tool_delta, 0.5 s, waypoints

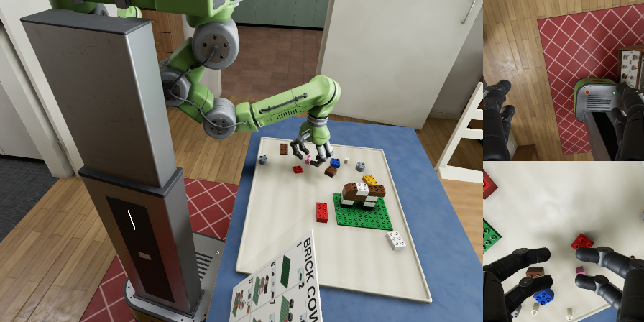R 236 640 762, 0 100 0, -73 0 68, 27, tips 18 -21 130, 18 21 130, -18 21 130, -18 -21 130. L -459 583 1316, 0 100 0, 95 0 -32, 126, tips 18 74 147, 18 -74 147, -18 -74 147, -18 74 147. Base. Camera 1580, 1 65 76, 100 -1 0

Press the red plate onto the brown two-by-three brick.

R500537547499500482501t500500500i500500500m500500500r500500500 L500500500500500500500 B500500500
